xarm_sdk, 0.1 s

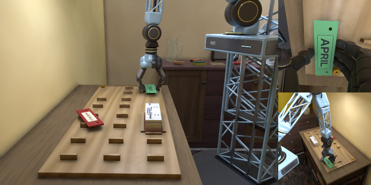R 457 -184 41, 1 0 -100, 92 -39 1, 52, tips 0 -39 176, 30 36 178, 0 37 178, -30 37 178. Base. Camera 1015 879 367, -40 -87 -28, -91 42 0
arm.set_servo_cartesian([457.3, -183.7, 41.3, 179.6, 0.1, 67.0])
arm.set_gripper_position(291)
arm.move_thumb(0.0, -38.6, 176.1)
arm.move_index(30.3, 36.4, 178.1)
arm.move_middle(0.0, 36.7, 177.9)
arm.move_ring(-30.3, 36.9, 177.9)
base.move(0.0, 0.0, 0.0)

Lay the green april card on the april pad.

arm.set_servo_cartesian([457.4, -183.8, 54.2, 179.6, 0.1, 67.0])
arm.set_gripper_position(282)
arm.move_thumb(0.0, -37.5, 176.0)
arm.move_index(30.3, 35.8, 178.0)
arm.move_middle(0.0, 36.3, 177.9)
arm.move_ring(-30.3, 36.4, 177.9)
